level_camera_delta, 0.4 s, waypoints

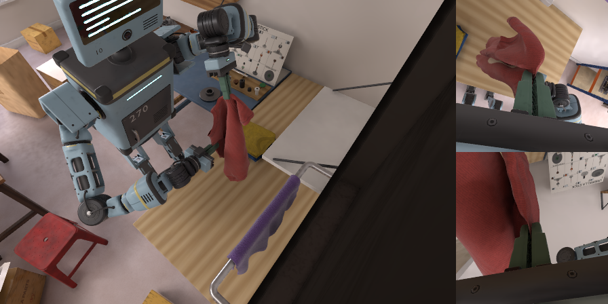R -83 810 615, 60 19 78, -79 0 61, 2. L -23 551 621, 15 89 -42, -43 -32 -84, 3. Base. Camera 1854, -3 81 58, 100 4 0

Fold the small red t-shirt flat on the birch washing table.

R481483471488506506498 L502494503496486505498 B500500500
